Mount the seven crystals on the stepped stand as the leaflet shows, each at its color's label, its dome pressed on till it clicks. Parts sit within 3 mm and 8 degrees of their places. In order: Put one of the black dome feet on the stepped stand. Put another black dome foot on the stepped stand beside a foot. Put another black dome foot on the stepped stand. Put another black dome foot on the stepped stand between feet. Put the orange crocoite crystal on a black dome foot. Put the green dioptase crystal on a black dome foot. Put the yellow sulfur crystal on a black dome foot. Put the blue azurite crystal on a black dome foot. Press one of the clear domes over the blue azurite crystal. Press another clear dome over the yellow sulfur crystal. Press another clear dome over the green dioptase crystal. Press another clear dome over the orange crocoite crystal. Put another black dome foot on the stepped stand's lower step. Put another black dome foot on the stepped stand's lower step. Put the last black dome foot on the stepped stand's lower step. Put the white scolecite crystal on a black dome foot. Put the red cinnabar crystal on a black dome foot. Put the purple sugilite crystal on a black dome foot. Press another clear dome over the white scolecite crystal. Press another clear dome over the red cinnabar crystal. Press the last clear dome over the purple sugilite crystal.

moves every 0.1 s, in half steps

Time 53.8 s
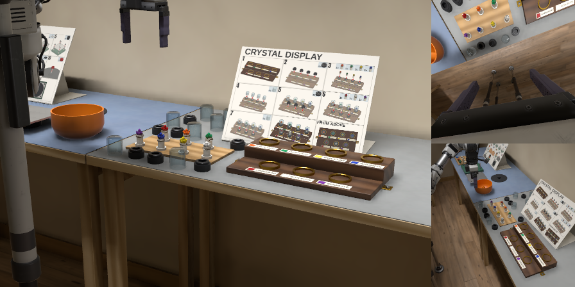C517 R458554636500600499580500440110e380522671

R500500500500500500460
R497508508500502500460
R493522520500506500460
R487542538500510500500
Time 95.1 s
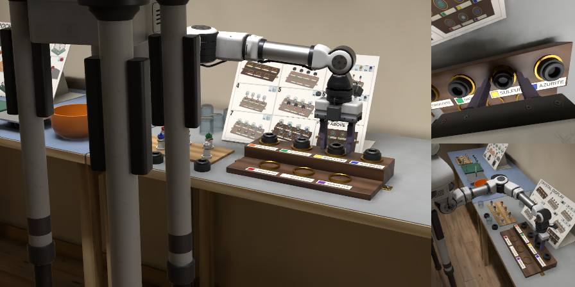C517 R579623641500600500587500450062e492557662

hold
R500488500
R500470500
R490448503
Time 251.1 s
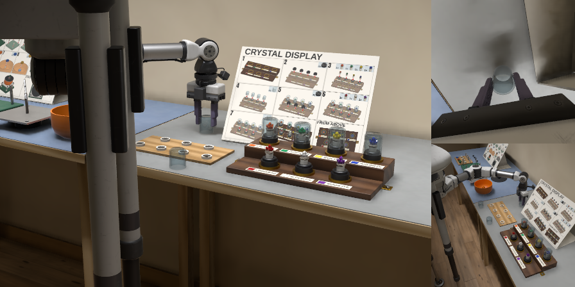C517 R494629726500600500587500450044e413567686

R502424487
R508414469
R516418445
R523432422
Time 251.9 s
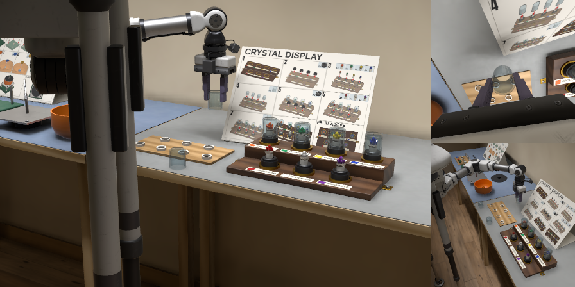C517 R501605702500600500587500450043e413556686

R538496393
R541498396
R547498398
R554498401
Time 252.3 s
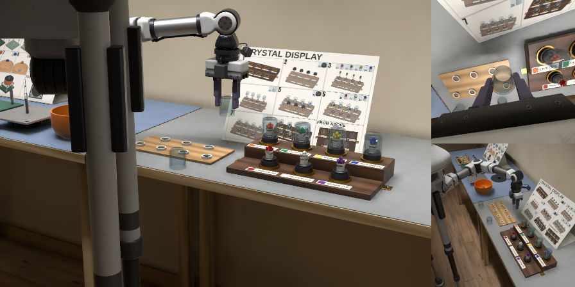C517 R510604677500600500587500450043e421555686

R559498404
R562498407
R567498410
R574498415
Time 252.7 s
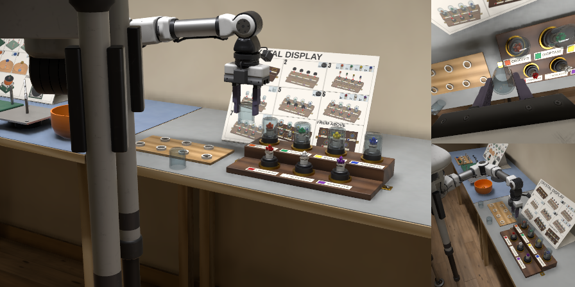C517 R523603658500600500587500450043e438553683

R577498418
R580498420e596502462
R580498423
R581500426
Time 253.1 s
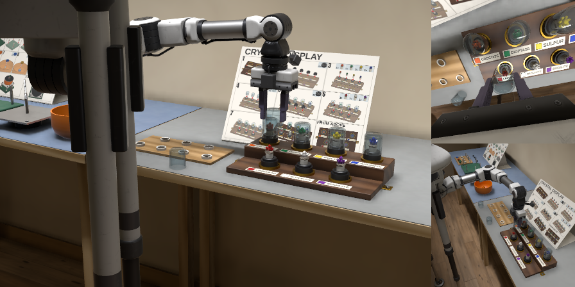C517 R540603641499600500587501450043e458553675

R578500429
R568506436
R554518451
R534526468498500499500
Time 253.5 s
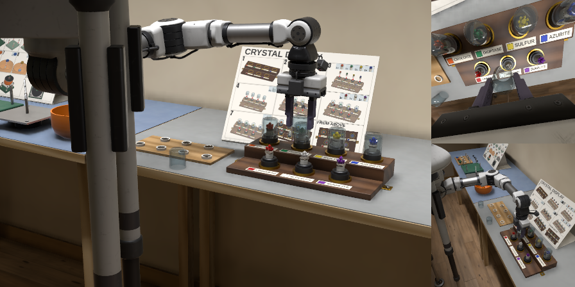C517 R553604628499600500587501450043e473553664

R515526486
R504520498
R500514500
R500508500
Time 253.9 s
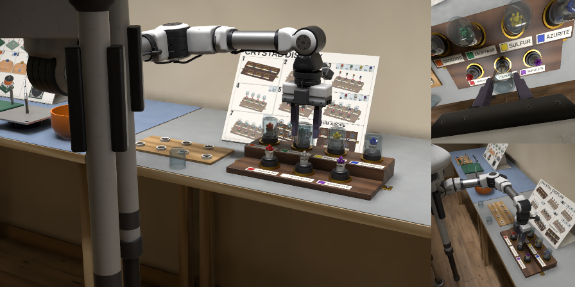C517 R556609626500600500587500450043e475555663

hold
hold
hold
R499522502
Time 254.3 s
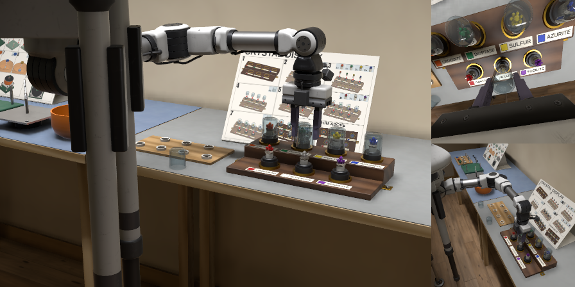C517 R556610626500600500587500450043e475555663

R500544503
R500552503
R499544502
R500534500
